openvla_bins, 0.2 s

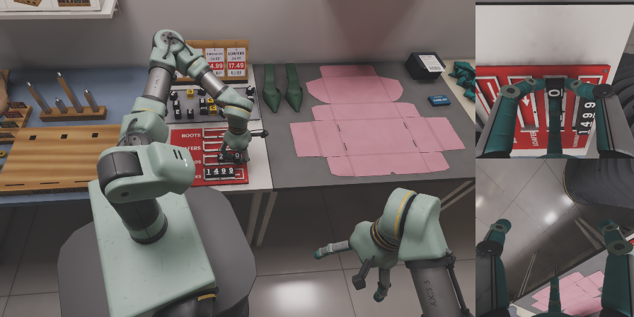R 261 224 659, -4 56 83, -39 -77 50, 142, tips 0 -82 147, 71 41 147, -71 41 147. L -2 -10 1068, -2 57 82, 57 68 -46, 33, tips 0 26 146, 21 -13 146, -19 -11 146. Base. Camera 915, 4 -56 -83

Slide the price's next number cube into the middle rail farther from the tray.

128 128 128 128 128 128 255 128 128 128 128 128 128 128 128 128 128 127 127 128 128 128 60 128 127 128 129 128 128 128 128 128 128 128 128
